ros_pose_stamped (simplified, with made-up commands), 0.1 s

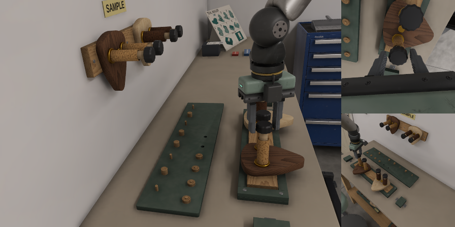R 400 142 155, 0 0 -100, -93 -37 0, 47. Base. Camera 430 763 482, 27 -87 -42, -96 -26 -9
pose: {position: {x: 0.3997, y: 0.1415, z: 0.1555}, orientation: {x: 0.826, y: -0.563, z: -0.001, w: 0.001}}
gripper: {position: 0.0467}
base: {forward: 0.0000, left: 0.0000, turn_left: 0.000}

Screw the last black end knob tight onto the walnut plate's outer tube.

pose: {position: {x: 0.3996, y: 0.1417, z: 0.1555}, orientation: {x: 0.939, y: -0.344, z: -0.001, w: 0.001}}
base: {forward: 0.0000, left: -0.0002, turn_left: 0.000}
